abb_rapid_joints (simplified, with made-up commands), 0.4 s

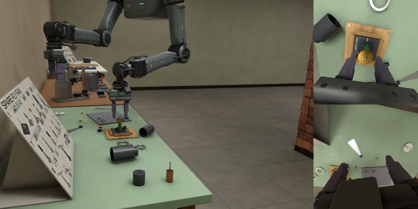R joints 29 -15 -24 68 0 -100 28, 541 22 259, 0 0 -100, 0 -100 0, 94. L joints -14 1 6 98 -29 -83 -87, 334 255 92, 0 -1 -100, 94 -35 0, 44. Torso joints 625. Base. Camera 960 1319 438, -60 -76 -23, -79 61 3
T_ROB_R: MoveAbsJ [29.0,-14.6,-24.4,67.6,0.2,-99.8,28.0], v10, fine, tool0;
T_ROB_R: g_MoveTo 94.0;
T_ROB_L: MoveAbsJ [-14.3,1.3,6.2,98.0,-29.0,-83.1,-87.2], v10, fine, tool0;
T_ROB_L: g_MoveTo 44.3;
Set_torso [624.6];
Set_base [0.0,0.0,0.0];

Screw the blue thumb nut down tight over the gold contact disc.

T_ROB_L: MoveAbsJ [-18.8,0.2,2.2,105.3,-22.9,-86.3,-77.3], v100, fine, tool0;
Set_base [0.1,-0.1,0.0];
